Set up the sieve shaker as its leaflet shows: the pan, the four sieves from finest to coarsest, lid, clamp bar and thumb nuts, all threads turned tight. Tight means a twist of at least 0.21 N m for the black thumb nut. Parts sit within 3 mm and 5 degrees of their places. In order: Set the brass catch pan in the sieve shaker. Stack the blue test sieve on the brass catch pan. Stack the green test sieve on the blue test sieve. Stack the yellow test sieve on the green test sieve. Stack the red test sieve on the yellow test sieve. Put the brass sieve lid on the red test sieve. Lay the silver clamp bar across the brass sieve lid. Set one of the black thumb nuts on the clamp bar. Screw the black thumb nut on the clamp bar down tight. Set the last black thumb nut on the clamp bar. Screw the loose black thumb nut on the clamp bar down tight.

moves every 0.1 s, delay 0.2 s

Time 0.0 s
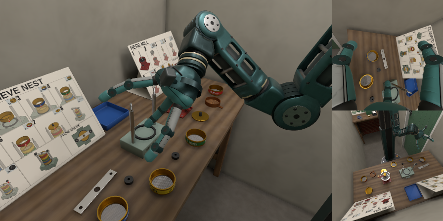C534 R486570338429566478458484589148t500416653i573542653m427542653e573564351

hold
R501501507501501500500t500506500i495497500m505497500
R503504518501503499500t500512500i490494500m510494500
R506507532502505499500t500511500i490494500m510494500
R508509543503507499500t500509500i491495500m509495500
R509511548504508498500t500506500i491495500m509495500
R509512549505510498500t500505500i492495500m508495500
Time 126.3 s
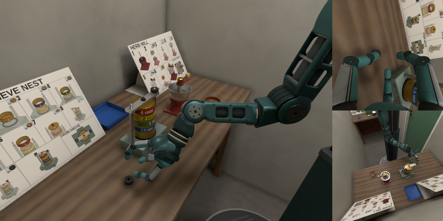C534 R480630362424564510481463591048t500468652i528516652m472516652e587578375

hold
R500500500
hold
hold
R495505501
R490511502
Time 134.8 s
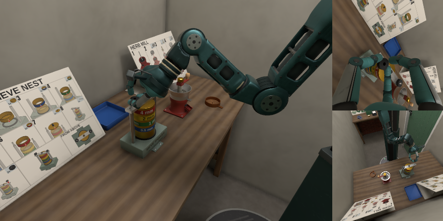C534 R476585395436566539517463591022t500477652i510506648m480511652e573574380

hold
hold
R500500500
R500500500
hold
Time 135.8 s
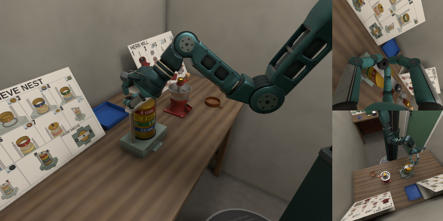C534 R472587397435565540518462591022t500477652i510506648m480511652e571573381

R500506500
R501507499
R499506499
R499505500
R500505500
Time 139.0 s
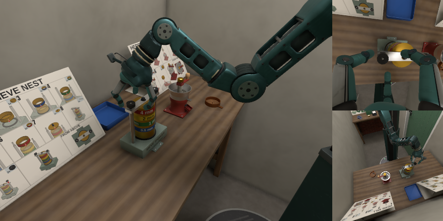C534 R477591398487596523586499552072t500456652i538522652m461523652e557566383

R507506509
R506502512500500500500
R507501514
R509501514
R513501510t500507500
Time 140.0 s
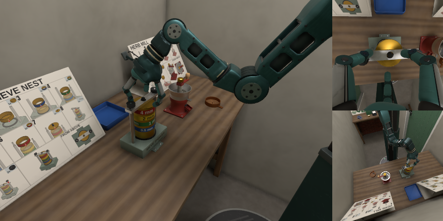C534 R485593407488597522589501545071t500457652i538522652m461523652e563569387

R495500481t500497500
R487501487t500495501
R483501495t500495501
R484500502t500495501
R486500508t500494501
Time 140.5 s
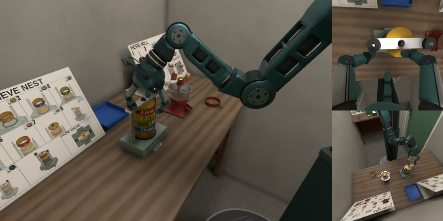C534 R486594397489597521588500547069t500460652i538522652m461523652e565570383

R488500512
R493500512t500498500
hold
Rt500502500
Rt500503500
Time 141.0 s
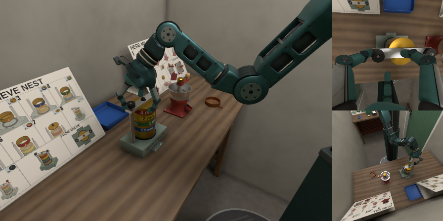C534 R480594399489597521588500548075t500452653i538522652m461523652e560567384

Rt500505499
R500500504t500506499
R500500509t500507499
R502500513t500507499
R506500515t500508499
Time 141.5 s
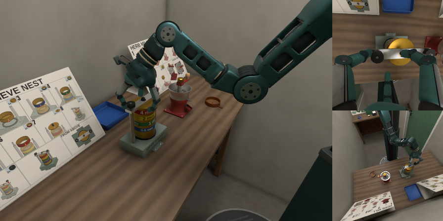C534 R480594400489597521588500548075t500452653i538522652m461523652e560567384

R510500513
R515500509t500510499
R519500503t500511499
R522501495t500512499
R521501487t500511499
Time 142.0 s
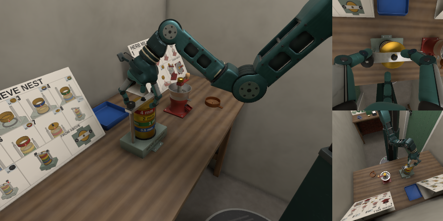C534 R482594406488597522589501546075t500451653i538522652m461523652e561568387

R514501480t500503500
R503501480t500497500
R492501483t500493501
R486501489t500493501
R484500497
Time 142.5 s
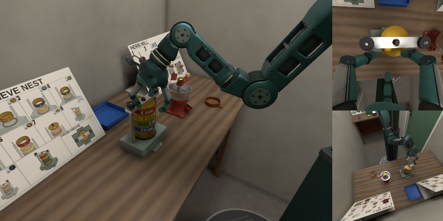C534 R488594399488597522588500547068t500462652i538522652m461523652e567571384

R484500504t500495501
R486500510t500494501
R489500515t500495500
R494500518
R499500517t500501500
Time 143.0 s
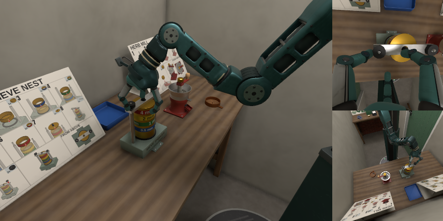C534 R481594398489597521588500548074t500453653i538522652m461523652e561568383

R505500515t500504500
R510500512t500505500
R514500509t500508499
R517500504t500511499
R521501497t500514499
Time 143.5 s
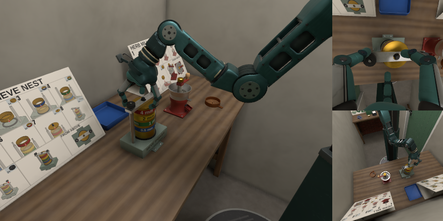C534 R481594405488597521588500547078t500446653i538522652m461523652e561568386

R523501489t500516498
R520501478t500516498
R509501474t500506499
R494501479t500498500
R484502488t500494501
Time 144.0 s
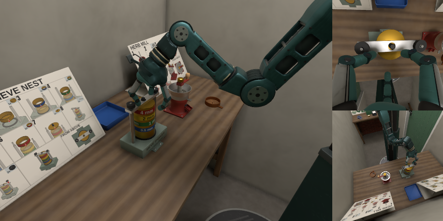C534 R489594402488597521589501546068t500462651i538522652m461523652e566571385

R481501499t500493501
R484500506
R489498510t500496501
R493499514t500498501
R495500516
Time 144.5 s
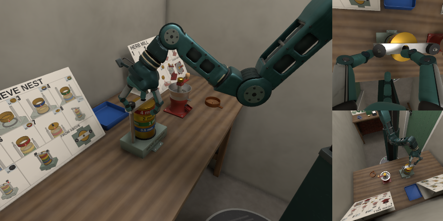C534 R482594397489597521588500548072t500455652i538522652m461523652e562569383

R499501517t500503500
R504501517t500504499
R510500513t500506499
R515500509t500507499
R518500503t500510499
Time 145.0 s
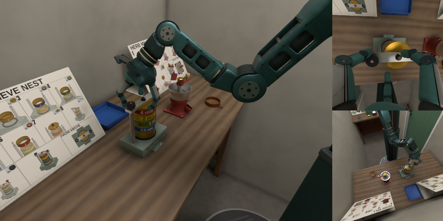C534 R480594404488597521588500548076t500450653i538522652m461523652e560567386

R521500496t500513499
R522501487t500514499
R518502477t500510499
R507501476
R493501481t500497500
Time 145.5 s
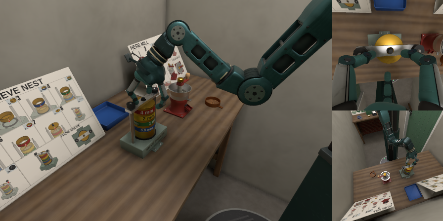C534 R488594404488597521589501546068t500462652i538522652m461523652e565570386

R485501489t500494501
R483501499
R485500505t500495501
R487498510t500495501
R490499514t500496500
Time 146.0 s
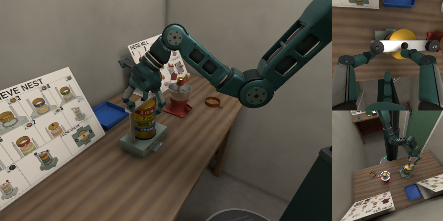C534 R484595396489597521588499548070t500459652i538522652m461523652e564570382

hold
hold
Rt500503500
hold
Rt500505500
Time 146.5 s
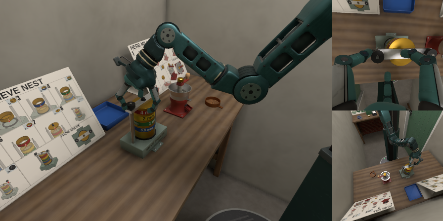C534 R480595399489597521588500548075t500452653i538522652m461523652e560568384

R500500505
R500500511t500507499
R503500515t500507499
R507500515t500508499
R512500512t500509499
